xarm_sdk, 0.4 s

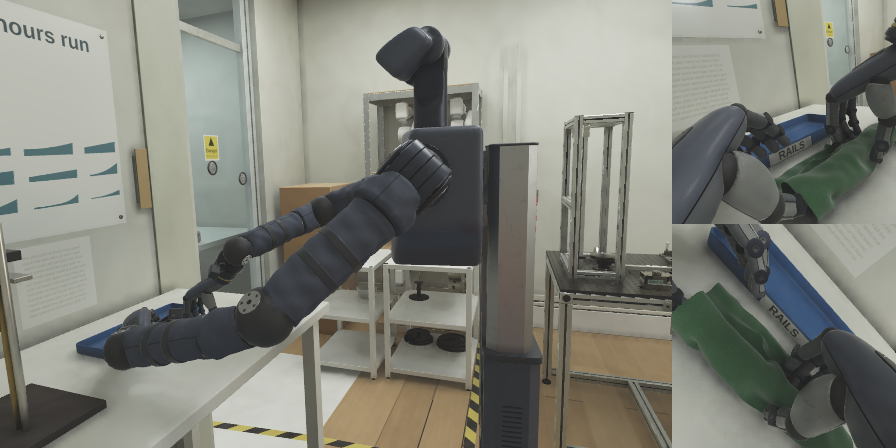R 629 32 16, 2 -1 -100, 99 10 2, 23, tips 15 25 125, 21 65 126, 4 62 126, -13 59 122, -28 59 110. L 662 142 36, 8 -76 -65, -69 42 -58, 53, tips 17 -13 125, 21 -81 126, 4 -82 125, -13 -83 121, -27 -84 109. Base. Camera 1 976 421, 26 -95 -14, -97 -26 -4
right.set_servo_cartesian([628.7, 31.9, 16.0, 178.6, 0.5, 95.8])
right.set_gripper_position(204)
right.move_thumb(14.9, 25.3, 125.2)
right.move_index(20.7, 64.7, 126.1)
right.move_middle(3.7, 61.9, 125.8)
right.move_ring(-12.7, 58.9, 122.1)
right.move_little(-28.3, 59.4, 110.3)
left.set_servo_cartesian([661.7, 142.3, 35.6, -138.0, -29.6, -145.4])
left.set_gripper_position(473)
left.move_thumb(17.1, -13.3, 124.7)
left.move_index(20.9, -81.4, 125.7)
left.move_middle(4.3, -82.2, 125.1)
left.move_ring(-12.7, -82.6, 121.4)
left.move_little(-27.2, -84.4, 109.4)
base.move(0.0, 0.0, 0.0)

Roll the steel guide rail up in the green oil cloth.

right.set_servo_cartesian([628.9, 33.3, 15.5, 178.5, 0.4, 95.9])
right.set_gripper_position(543)
right.move_thumb(15.1, 6.4, 123.6)
right.move_index(20.6, 83.9, 125.1)
right.move_middle(3.7, 82.9, 124.9)
right.move_ring(-12.9, 83.6, 121.4)
right.move_little(-26.9, 85.8, 109.3)
left.set_servo_cartesian([665.4, 166.7, 41.6, -137.8, -29.8, -145.3])
left.set_gripper_position(514)
left.move_thumb(16.0, -10.2, 124.7)
left.move_index(20.9, -82.8, 125.7)
left.move_middle(4.4, -83.6, 125.1)
left.move_ring(-12.6, -84.0, 121.3)
left.move_little(-26.9, -85.1, 109.3)
